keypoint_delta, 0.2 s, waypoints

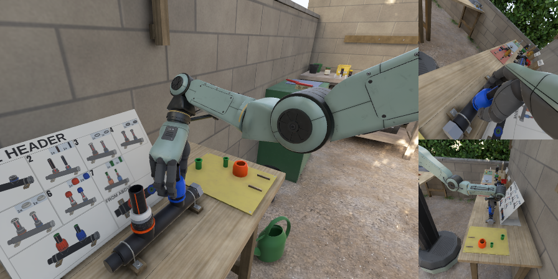R -85 362 478, 0 100 0, -33 0 -94, 53, tips 19 20 149, 31 92 150, 8 92 150, -13 48 79. Base. Camera 475, 1 43 90, 100 -2 0

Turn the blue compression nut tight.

R501501500501500488498500513t500506500i500494500m500494500r500500500 B500500500
